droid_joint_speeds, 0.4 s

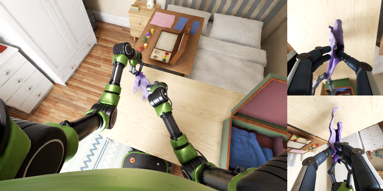R joints -33 -1 104 -39 -62 -78, 556 30 281, 50 45 -74, -67 74 0, 0, tips 0 -10 146, 12 6 148, -12 6 147. L joints -3 24 82 26 -74 152, 651 125 295, -8 -12 -99, 83 -56 0, 15, tips 0 15 144, 12 -18 145, -12 -17 145. Torso joints 842. Base. Head 8 62. Camera 98 10 1029, 46 7 -88, 14 -99 0

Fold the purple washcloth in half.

[0.00, 0.00, 0.00, 0.00, 0.00, 0.00, 1.00, 0.000, 0.000, 0.000, 0.000, 0.000, 0.000, 0.000, 0.000, 0.000, 0.00, 0.00, 0.00, 0.00, 0.00, 0.00, 0.70, 0.000, 0.006, 0.000, 0.000, -0.004, 0.001, 0.000, -0.004, 0.001, 0.000, 0.000, 0.000, 0.000, 0.00, 0.00]
